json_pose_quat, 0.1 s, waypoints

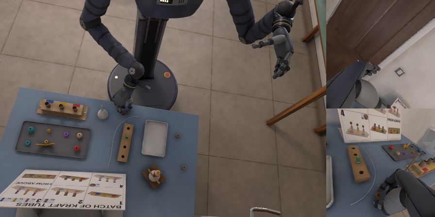R 406 -189 16, 31 18 -93, 50 -87 0, 6, tips 15 31 124, 16 60 125, 7 44 71, -10 40 63, -21 39 57. L 456 249 535, 48 -87 -12, -87 -49 5, 96, tips 15 12 123, 21 -106 124, 4 -106 125, -13 -107 122, -28 -104 102. Camera 849 -274 1194, -35 21 -92, 14 98 17
{"right": {"position": [0.406, -0.189, 0.016], "rotation": [0.047, -0.950, -0.254, -0.177], "gripper": 0.006, "thumb": [0.015, 0.031, 0.124], "index": [0.016, 0.060, 0.125], "middle": [0.007, 0.044, 0.071], "ring": [-0.010, 0.040, 0.063], "little": [-0.021, 0.039, 0.057]}, "left": {"position": [0.456, 0.249, 0.535], "rotation": [0.351, 0.654, -0.366, 0.561], "gripper": 0.096, "thumb": [0.015, 0.012, 0.123], "index": [0.021, -0.106, 0.124], "middle": [0.004, -0.106, 0.125], "ring": [-0.013, -0.107, 0.122], "little": [-0.028, -0.104, 0.102]}}

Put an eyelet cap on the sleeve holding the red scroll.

{"right": {"position": [0.402, -0.191, 0.046], "gripper": 0.000, "thumb": [0.015, 0.036, 0.122], "index": [0.016, 0.056, 0.124], "middle": [0.007, 0.044, 0.068], "ring": [-0.010, 0.040, 0.060], "little": [-0.021, 0.039, 0.055]}, "left": {"position": [0.456, 0.248, 0.536]}}
